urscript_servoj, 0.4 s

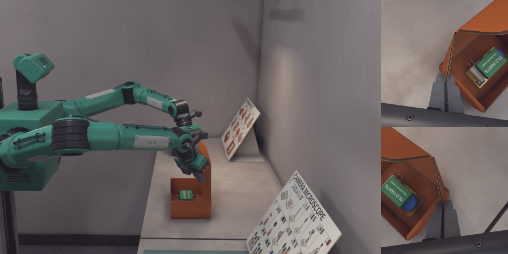R joints 119 43 -124 89 119 -44 -15, 725 -216 176, 39 41 -82, 75 -66 3, 2. L joints 105 34 -101 89 98 -53 5, 721 83 176, 38 -42 -82, -76 -65 -2, 2. Torso joints 477. Base. Camera 637 -1675 757, 3 97 -26, 100 -3 2
servoj([2.0844, 0.7488, -2.1576, 1.5580, 2.0722, -0.7748, -0.2647]) # right
rq_move(251) # right
servoj([1.8329, 0.5929, -1.7692, 1.5559, 1.7119, -0.9177, 0.0942]) # left
rq_move(251) # left
set_torso([0.477])
set_base([0.000, 0.000, 0.0000])

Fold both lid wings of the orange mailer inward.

servoj([2.1957, 0.6845, -2.2731, 1.7896, 1.5000, -0.6975, 0.7700]) # right
rq_move(254) # right
servoj([1.9491, 0.5048, -1.9154, 1.7291, 1.3160, -0.9481, 0.9833]) # left
rq_move(255) # left
set_base([0.000, 0.000, 0.0001])
